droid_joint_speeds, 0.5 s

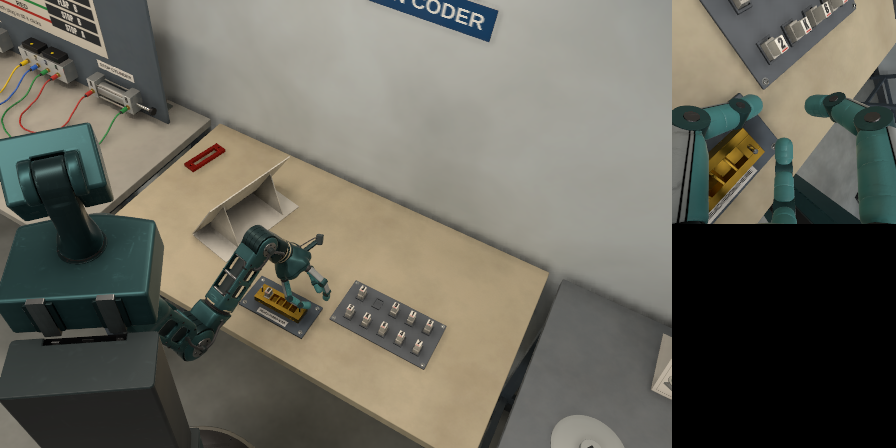R joints 47 13 113 -9 -89 125, 292 -388 94, -39 -52 -76, -92 21 33, 45, tips 0 -31 153, 26 15 152, -27 16 152. Torso joints 716. Base. Camera -526 -262 1343, 64 -12 -76, -11 -99 7

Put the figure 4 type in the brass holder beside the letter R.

[0.54, 0.32, -0.51, 0.33, 0.22, -0.44, 0.69, 0.000, 0.000, 0.000, 0.000, 0.000, 0.000, 0.000, 0.000, 0.000, 0.000, 0.000, 0.000, 0.000]
